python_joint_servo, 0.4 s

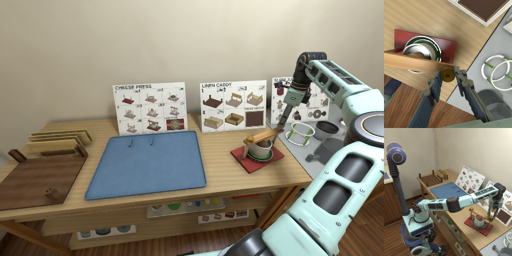R joints 68 64 83 59 115 -97 -54, 522 -376 189, 0 -1 -100, 70 -71 1, 30. Torso joints 285. Base. Head -7 40. Camera 5 125 631, 77 -9 -64, -12 -99 0
arm.servo_j([1.178, 1.125, 1.441, 1.025, 2.006, -1.695, -0.938])
arm.gripper.move(0.030)
torso.move(0.285)
base.move(0.000, 0.000, 0.000)
head.move(-0.121, 0.690)

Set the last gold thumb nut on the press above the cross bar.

arm.servo_j([1.187, 1.136, 1.435, 1.047, 2.002, -1.675, -0.929])
arm.gripper.move(0.021)
